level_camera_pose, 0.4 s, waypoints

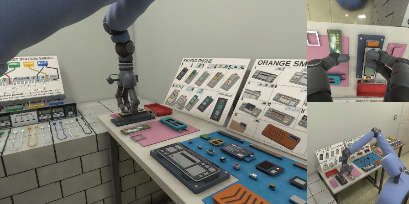R -113 243 806, -1 100 1, -50 -1 87, 41, tips 0 -32 159, 15 31 160, -15 31 160. Base. Camera 303, -1 25 97, 100 3 0
R472561452499600501450499587041t500500500i500500500m500500500 B500500500

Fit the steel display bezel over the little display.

R483565415499600502449498586041
